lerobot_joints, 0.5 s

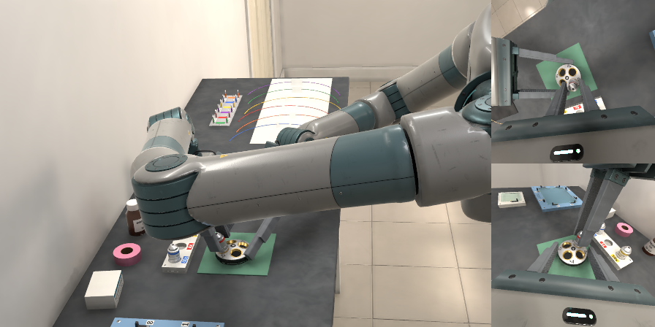R joints 42 41 -66 114 -117 36 -11, 560 -2 875, 29 80 -53, 94 -34 0, 75. L joints 82 20 -94 88 -83 79 -119, 584 19 900, -21 -15 -97, 7 98 -17, 31. Torso joints 745. Base. Camera 85 1085 1650, 33 -83 -45, -94 -34 -7
{"right_j1.pos": 41.6, "right_j2.pos": 40.8, "right_j3.pos": -66.0, "right_j4.pos": 113.6, "right_j5.pos": -117.4, "right_j6.pos": 36.1, "right_j7.pos": -10.5, "right_grip.pos": 58, "left_j1.pos": 81.7, "left_j2.pos": 20.1, "left_j3.pos": -93.9, "left_j4.pos": 87.5, "left_j5.pos": -82.9, "left_j6.pos": 79.4, "left_j7.pos": -119.2, "left_grip.pos": 24, "t1.pos": 744.7, "forward.pos": 0.0, "left.pos": 0.0, "turn_left.pos": 0.0}

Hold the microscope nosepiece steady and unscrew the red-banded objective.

{"right_j1.pos": 41.6, "right_j2.pos": 40.8, "right_j3.pos": -66.0, "right_j4.pos": 113.5, "right_j5.pos": -117.2, "right_j6.pos": 36.1, "right_j7.pos": -10.6, "right_grip.pos": 53, "left_j1.pos": 80.7, "left_j2.pos": 20.1, "left_j3.pos": -92.5, "left_j4.pos": 87.5, "left_j5.pos": -84.1, "left_j6.pos": 80.3, "left_j7.pos": -148.9, "left_grip.pos": 13, "t1.pos": 744.9, "forward.pos": 0.1, "left.pos": -0.1, "turn_left.pos": 0.0}
